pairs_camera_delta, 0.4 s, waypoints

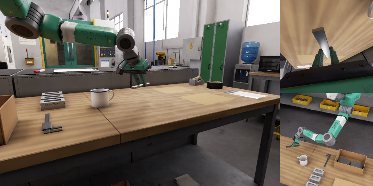R 7 -47 780, 28 72 64, -86 -11 50, 22. Base. Camera 235, 0 -98 -21

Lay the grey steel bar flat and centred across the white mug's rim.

position x=-128 y=-6 z=+3 rotation rx=-0.1 ry=-0.1 rz=+0.1 grip=-22 | base forward=+0 left=+0 turn_left=+0.0
